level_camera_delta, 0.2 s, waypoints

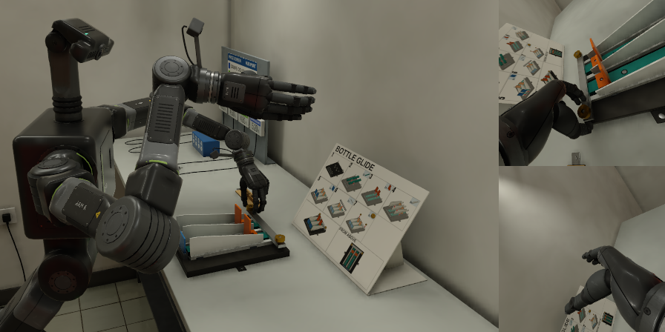R 76 175 912, 75 11 65, 64 8 -76, 96, tips 15 -12 123, 21 106 124, 4 106 125, -13 107 122, -28 104 102. L 16 663 1403, -1 100 -1, -59 0 81, 46, tips 15 -16 124, 24 -77 126, 7 -77 125, -10 -41 63, -21 -39 58. Base. Camera 721, 1 35 94, 100 -2 0

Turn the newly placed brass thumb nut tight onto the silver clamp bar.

R500500500 L519500494501494499501t500500500i500500500r500500502l500500501 B500500500
